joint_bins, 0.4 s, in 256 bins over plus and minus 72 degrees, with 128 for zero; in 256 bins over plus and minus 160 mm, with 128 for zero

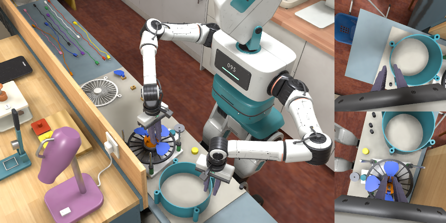R joints 111 13 -117 80 -62 70 139, 503 -38 132, -2 8 -100, 99 14 -1, 20. L joints 107 53 -111 101 -81 81 -107, 466 279 119, 0 0 -100, 47 -88 0, 26. Torso joints 342. Base. Camera 1010 739 1272, -41 -56 -72, -81 58 1

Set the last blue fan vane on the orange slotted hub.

137 137 136 132 131 141 105 48 128 128 128 128 128 128 128 51 128 128 128 128
